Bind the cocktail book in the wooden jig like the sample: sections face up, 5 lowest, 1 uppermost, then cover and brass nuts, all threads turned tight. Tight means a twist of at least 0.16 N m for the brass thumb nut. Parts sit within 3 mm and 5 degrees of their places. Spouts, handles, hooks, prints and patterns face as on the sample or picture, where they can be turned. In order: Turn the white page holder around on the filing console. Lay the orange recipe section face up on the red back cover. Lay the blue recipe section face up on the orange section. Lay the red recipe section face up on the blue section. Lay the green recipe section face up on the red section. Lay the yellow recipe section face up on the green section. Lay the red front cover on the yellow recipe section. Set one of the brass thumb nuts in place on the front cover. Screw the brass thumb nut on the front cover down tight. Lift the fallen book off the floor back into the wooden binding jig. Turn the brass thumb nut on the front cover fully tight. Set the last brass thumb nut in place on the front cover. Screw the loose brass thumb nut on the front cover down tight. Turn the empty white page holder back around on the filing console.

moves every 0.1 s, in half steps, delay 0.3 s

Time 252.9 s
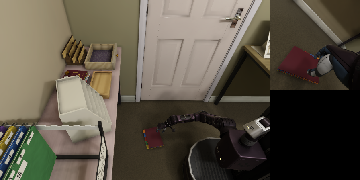C545 R566828442500600500400500502024t513514605i513565605m506536562r492534556l482533550e655778451

hold
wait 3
Rt500498500i500503501m499500503
Rt500491500i502511501m499503517
Rt500482500i504517500m499518534
Rt500479499i505516499m500545538
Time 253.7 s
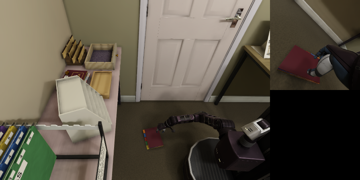C545 R566830442500600500400500502024t513514605i513565605m506536562r492534556l482533550e655782451

Rt500484498i505513498m501545524
Rm501534507
Rm501516500
hold
Rt500504501i500496501m500494500
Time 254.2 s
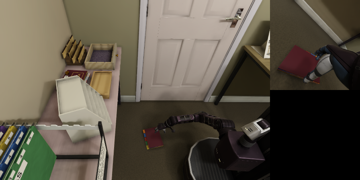C545 R566830442500600500400500502075t513492604i518586605m505574605r492534556l482533550e655782451

R509500503499498508500t500512501i500488501m500488500
R519502503499496516500t500515501i500487501m500488500
R532510507498494527500t500506501i500496500m500499500
R540516510498492535500t500511501i500496501m500494500r500500499l500500499
R545532515498490539500t500502500i500501500m500499500r500500499l500499500
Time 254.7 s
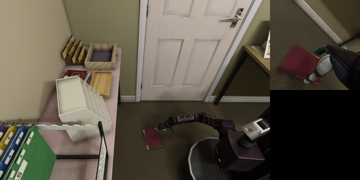C545 R566830443499600500400499502076t513494604i519583606m505582605r492534556l482533550e656782451

R546544519497490541500t500513499i500494500m500493499l500500499
R535558519497490541500t501521497i500489500m500490499r500500497l500500498
R528566520497492543500t500497499i500500499m500499500r500500501l500500501
R515566520499492543500i500502499l500500501
R509560517499492541500r500500502
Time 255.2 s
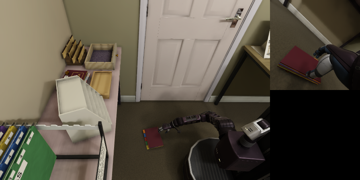C545 R574835445472596496404472495054t513508605i519575606m505574605r492534555l482533550e672779452

R500550510499490541500
R496540503496490537500
R496528499497492531500
R498518498498494523500
R498510498
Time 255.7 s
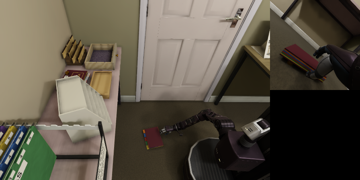C545 R577849449443581492419442490055t513506604i520573605m505573605r492534556l482533550e664777455

hold
hold
R500498500500500500500
hold
hold
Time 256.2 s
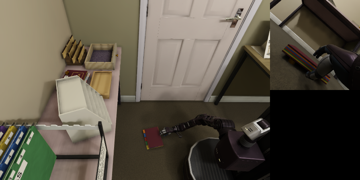C545 R576853449430571487430429487055t513505604i520573605m505573605r492534556l482533550e657785448

R494506499499500506500
R488510498498500512500
R483514497498500514500
R483514497498500514500
R484516499498502514500
R485512494498500514500e408534422
